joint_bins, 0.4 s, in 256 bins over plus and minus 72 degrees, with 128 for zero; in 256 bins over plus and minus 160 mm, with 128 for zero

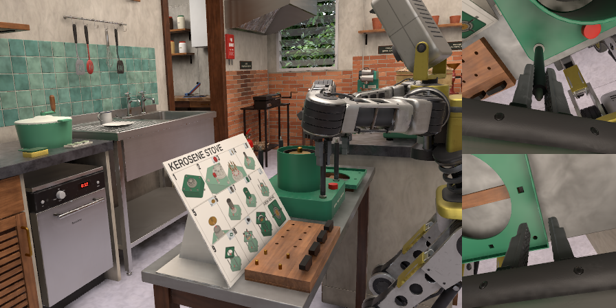R joints 117 82 -121 122 -89 84 40, 343 -349 868, 0 0 -100, -1 -100 0, 26. L joints 95 52 -82 132 101 -97 -139, 312 168 938, 0 0 -100, -65 -76 0, 15. Torso joints 333. Base. Camera 35 1324 1207, 44 -87 -20, -90 -44 -4

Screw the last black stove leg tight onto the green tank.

128 128 128 128 128 128 128 61 128 128 128 128 128 128 84 0 129 128 128 128
